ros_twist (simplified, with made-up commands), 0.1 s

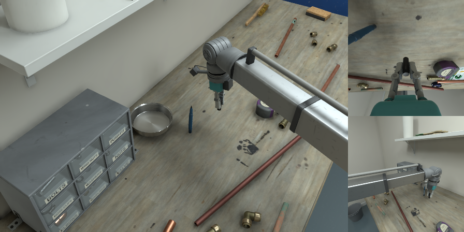R 375 -799 103, -10 10 -99, -70 -71 0, 13. Camera 687 -5 837, -14 -71 -69, -98 19 0

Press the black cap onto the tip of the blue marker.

twist: {linear: {x: 0.001, y: -0.001, z: 0.112}, angular: {x: -0.05, y: -0.06, z: 0.00}}
gripper: {position: 0.000}
